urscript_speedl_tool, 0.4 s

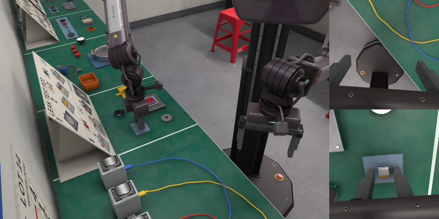R -131 691 781, 0 100 0, 45 0 -89, 31. L 223 529 485, 0 100 0, -96 0 28, 110. Base. Camera 1517, -3 63 78, 100 5 0

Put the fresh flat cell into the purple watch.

speedl(in_tool([0.001, -0.001, -0.012, 0.00, 0.01, 0.00]), a=5) # right
rq_move(223) # right
speedl(in_tool([0.000, 0.000, 0.000, 0.00, 0.00, 0.00]), a=5) # left
rq_move(0) # left
set_base([0.000, 0.000, 0.000])
